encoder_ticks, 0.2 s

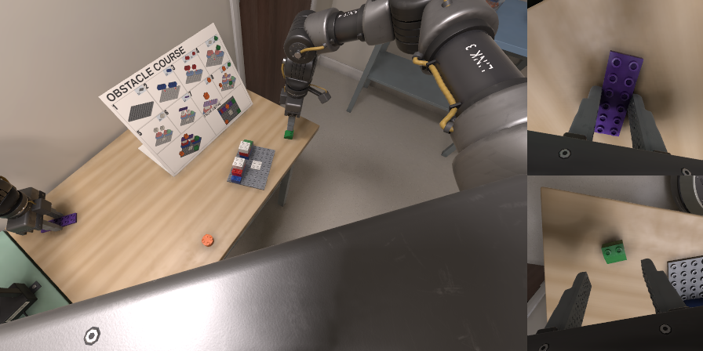R joints 92 22 -124 75 -58 10 83, 599 -253 89, 0 0 -100, -88 47 0, 56. L joints 83 57 -123 80 -51 2 30, 474 522 14, 0 0 -100, 100 7 0, 31. Torso joints 865. Camera 112 -17 682, 46 -13 -88, -27 -96 0
3098,2298,637,2898,1387,2165,2992,56,2992,2694,647,2961,1468,2073,2385,31,865

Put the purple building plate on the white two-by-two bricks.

3098,2298,637,2899,1387,2165,2992,56,3008,2702,653,2980,1447,2069,2402,0,865
